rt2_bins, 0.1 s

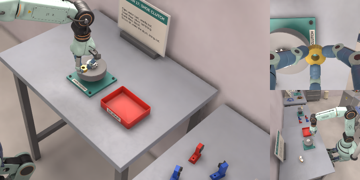R 424 -4 153, 0 1 -100, -97 25 0, 24, tips 0 -19 146, 17 11 145, -18 11 145. Base. Camera 37 -1048 1155, 37 60 -71, 88 -46 6

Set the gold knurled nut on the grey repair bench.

0 118 117 118 128 128 121 193 128 128 128 128 128 128 128 128 128 128 128 128
